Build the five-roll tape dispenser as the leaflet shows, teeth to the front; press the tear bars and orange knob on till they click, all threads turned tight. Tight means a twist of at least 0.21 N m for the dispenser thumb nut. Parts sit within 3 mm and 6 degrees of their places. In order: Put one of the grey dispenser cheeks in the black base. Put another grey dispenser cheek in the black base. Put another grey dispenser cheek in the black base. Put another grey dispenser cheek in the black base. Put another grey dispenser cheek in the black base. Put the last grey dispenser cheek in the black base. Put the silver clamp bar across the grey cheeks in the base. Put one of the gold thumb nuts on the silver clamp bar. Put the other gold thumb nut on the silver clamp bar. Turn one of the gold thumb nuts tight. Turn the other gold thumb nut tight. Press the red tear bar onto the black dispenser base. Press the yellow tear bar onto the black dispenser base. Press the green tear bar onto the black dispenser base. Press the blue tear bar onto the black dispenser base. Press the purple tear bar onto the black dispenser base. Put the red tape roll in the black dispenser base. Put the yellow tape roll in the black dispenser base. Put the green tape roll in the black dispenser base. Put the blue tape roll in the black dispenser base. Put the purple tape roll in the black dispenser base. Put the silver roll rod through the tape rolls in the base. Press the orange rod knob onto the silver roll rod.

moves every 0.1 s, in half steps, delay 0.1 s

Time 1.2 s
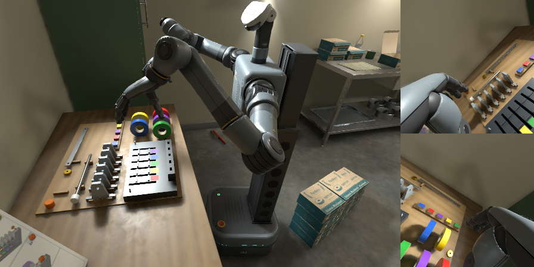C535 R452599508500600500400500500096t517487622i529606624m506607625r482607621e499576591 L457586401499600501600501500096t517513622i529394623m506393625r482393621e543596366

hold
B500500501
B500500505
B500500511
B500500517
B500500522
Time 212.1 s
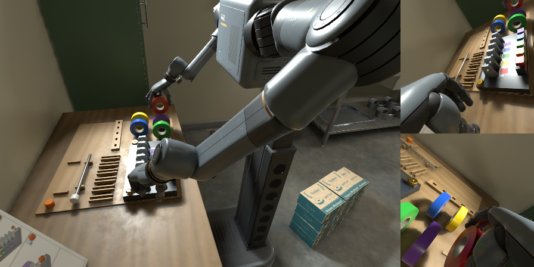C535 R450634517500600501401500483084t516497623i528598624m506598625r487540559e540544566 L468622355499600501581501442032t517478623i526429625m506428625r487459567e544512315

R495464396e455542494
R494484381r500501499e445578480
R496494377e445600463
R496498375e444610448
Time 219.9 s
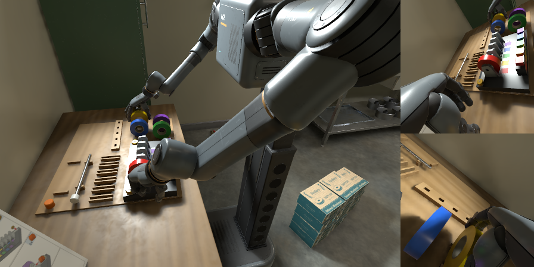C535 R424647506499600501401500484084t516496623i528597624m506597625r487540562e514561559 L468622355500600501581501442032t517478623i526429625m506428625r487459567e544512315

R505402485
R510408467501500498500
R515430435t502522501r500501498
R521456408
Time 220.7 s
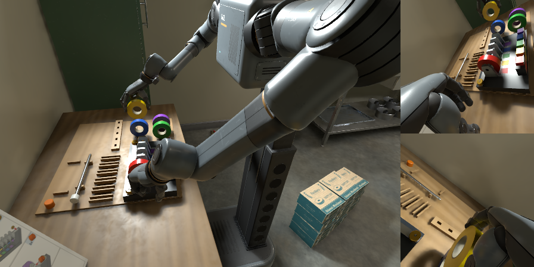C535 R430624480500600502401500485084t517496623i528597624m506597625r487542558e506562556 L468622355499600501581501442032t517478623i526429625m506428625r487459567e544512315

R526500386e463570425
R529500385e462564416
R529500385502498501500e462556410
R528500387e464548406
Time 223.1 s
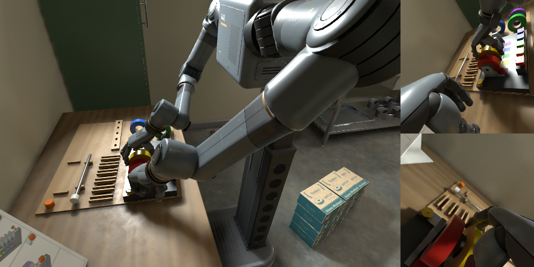C535 R445645415500600505401500485084t517496623i528597624m506597625r487542557e491591504 L468622355499600501581501442032t517478623i526429625m506428625r487459567e544512315

hold
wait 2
Rt501511501i499494501m500495500
R499498502t500501500i500500501m500499500
R499496502t500499500i500501500m500501500
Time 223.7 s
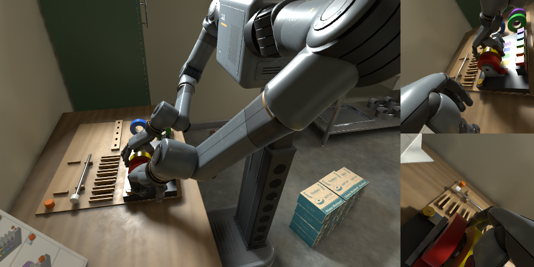C535 R445646415500600505401500485085t517496623i528597624m506597625r487542557e492591504 L468622355499600501581501442032t517478623i526429625m506428625r487459567e544512315

R500492500t500499500i500501500m500502500
R500480500t500499500i500502499m500502500
R502466507t500498500i500503500m500503500
R505456534t500493499i501506500m500508500r500499503
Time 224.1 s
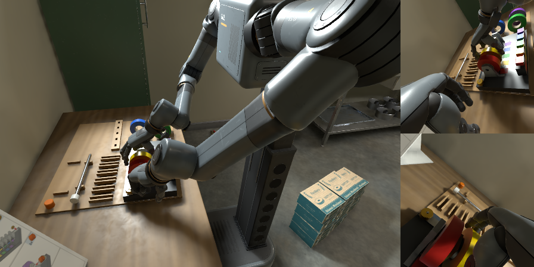C535 R445643415500600505401500485089t517494623i528599624m506600625r487542557e492591505 L468622355499600501581501442032t517478623i526429625m506428625r487459567e544512315

R510454565i501506499r500498506
R513470594498500499500r500498506e518484592
R516490610r500499506e527474608
R515500616i500501500e537466609
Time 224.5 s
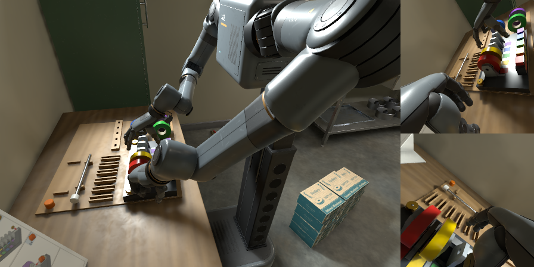C535 R447635430499600504401500485096t517487622i529605623m506607625r487540563e494589518 L468622355499600501581501442032t517478623i526429625m506428625r487459567e544512315

R516500614498500499500r500500503e544456607
R517500612e545444604
R516500614e545430599
R516500614e545418593
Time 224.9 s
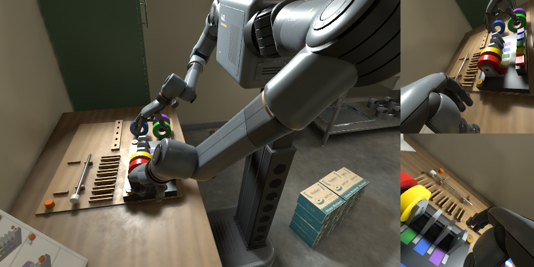C535 R451635459499600502401500484096t517487622i529606623m506607625r487540567e505575547 L468622355499600501581501442032t517478623i526429625m506428625r487459567e544512315

R516504614498502499500e545410582
R516516604e541416564
R514530586e531434543
R507536551
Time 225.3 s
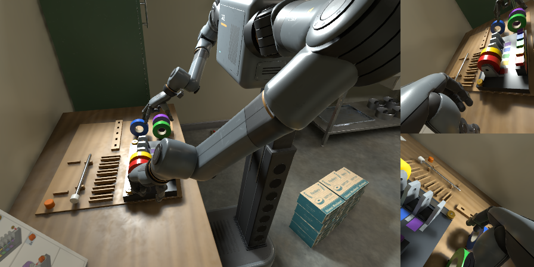C535 R455637479500600501401500485096t517487622i529606623m506607625r487540567e513560559 L468622355499600501581501442032t517478623i526429625m506428625r487459567e544512315

R501536520
R499522504
R500508500
hold
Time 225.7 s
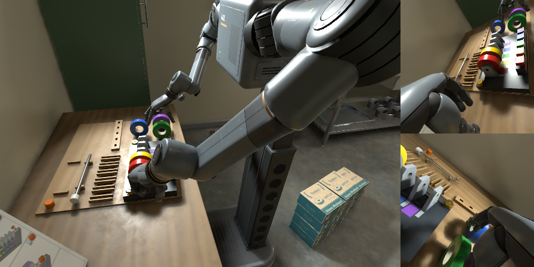C535 R455643484500600502401500485096t517487622i529606623m506607625r487540567e515558561 L468622355499600501581501442032t517478623i526429625m506428625r487459567e544512315

hold
R502510501t500503501i500498501m500497500
R502522501500498500500t500505502i500496502m500495500
R502534501
R500540500t500505501i500495501m500495500
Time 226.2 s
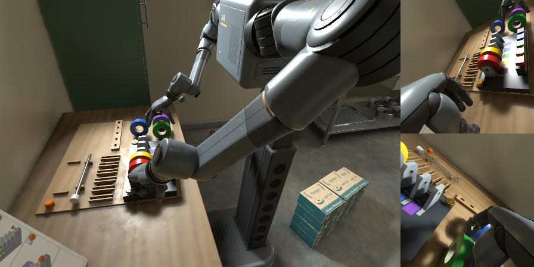C535 R455645484500600502401500484096t517489623i529604624m506604625r487540567e516559560 L468622355499600501581501442032t517478623i526429625m506428625r487459567e544512315

R502536501t500505501i500496500m500495500
R501526503i500498499m500495500
R501516503t500499500i501505499m500495500
Rt500499500m500495500
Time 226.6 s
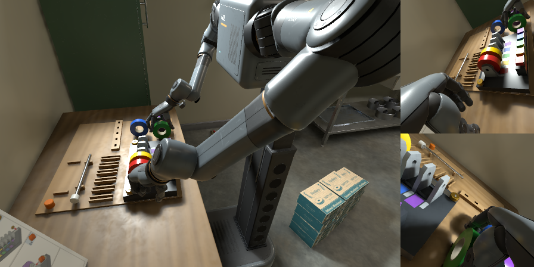C535 R455652484499600501401499484090t516492623i528597626m506598625r487540567e517563558 L468622355499600501581501442032t517478623i526429625m506428625r487459567e544512315

Rm500501500
Rt500506502i500498501m500497500r500500499
R502500501t500514503i500495501m500493500r500500497
R502496501t500520504i500492502m500490500
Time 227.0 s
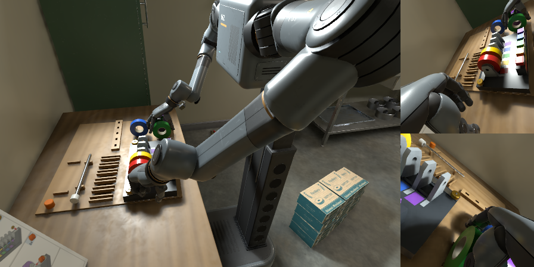C535 R455653484500600502401500484091t517492623i529601625m506597625r487540567e517564558 L468622355500600501581501442032t517478623i526429625m506428625r487459567e544512315

R500482500m500490500r500500497
R499464497i500492502m500488500r500500497
R499436497r500500497e487460519
R497414490r500500497
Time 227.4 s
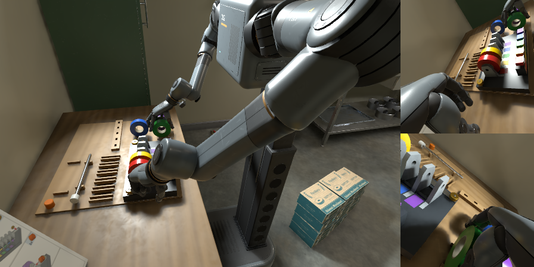C535 R456649484500600502401500484087t516495624i528600626m506597625r487540563e517562559 L468622355499600501581501442032t517478623i526429625m506428625r487459567e544512315

R493410468t501518503r500500497
R489420441
R483444413r500501498
R479470394503500499500e445586433
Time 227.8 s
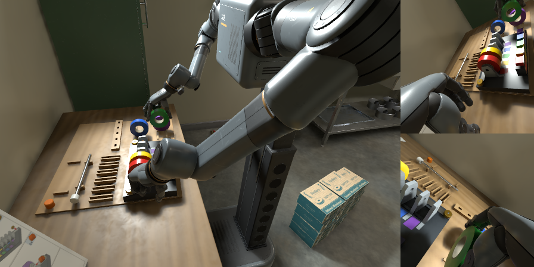C535 R454631477499600501401500484087t516495624i528599626m506597625r487540559e512558560 L468622355499600501581501442032t517478623i526429625m506428625r487459567e544512315

R477484387e438590414
R476488383502500501500i500492501r500501499e439580404
R478490384e443568394
R480490386e445554393
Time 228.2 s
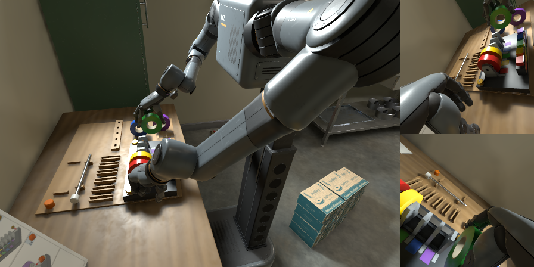C535 R449627453500600503401501485087t516494624i528599626m506596625r487541558e500576543 L468622355499600501581501442032t517478623i526429625m506428625r487459567e545512315

R480490391502500501500r500501499e450540392
R481492400e458526400
R487506431e475514434
R493518466
